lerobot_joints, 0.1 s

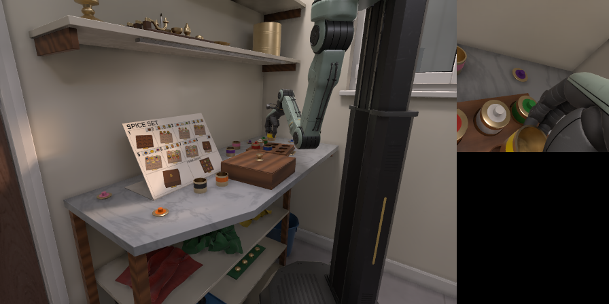R joints 80 13 113 4 -89 -6, 206 -534 111, 0 0 -100, 29 -96 0, 44, tips 20 23 148, 30 87 149, 8 86 150, -14 51 67. Torso joints 665. Base. Camera 383 941 402, 6 -96 -27, -100 -6 0
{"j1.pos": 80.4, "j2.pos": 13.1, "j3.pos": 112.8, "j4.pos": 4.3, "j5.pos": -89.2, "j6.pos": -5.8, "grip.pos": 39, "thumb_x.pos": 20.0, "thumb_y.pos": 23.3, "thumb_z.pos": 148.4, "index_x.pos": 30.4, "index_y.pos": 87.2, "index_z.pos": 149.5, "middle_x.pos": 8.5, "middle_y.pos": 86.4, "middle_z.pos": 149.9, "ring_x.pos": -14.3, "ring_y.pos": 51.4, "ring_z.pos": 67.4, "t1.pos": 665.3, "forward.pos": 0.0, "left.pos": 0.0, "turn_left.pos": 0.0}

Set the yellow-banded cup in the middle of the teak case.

{"j1.pos": 80.4, "j2.pos": 11.6, "j3.pos": 110.6, "j4.pos": 4.3, "j5.pos": -85.2, "j6.pos": -6.2, "grip.pos": 25, "thumb_x.pos": 20.7, "thumb_y.pos": 34.3, "thumb_z.pos": 146.6, "index_x.pos": 29.7, "index_y.pos": 82.1, "index_z.pos": 148.5, "middle_x.pos": 8.4, "middle_y.pos": 81.0, "middle_z.pos": 148.1, "ring_x.pos": -13.8, "ring_y.pos": 51.0, "ring_z.pos": 67.6, "t1.pos": 665.3, "forward.pos": 0.1, "left.pos": 0.0, "turn_left.pos": 0.0}
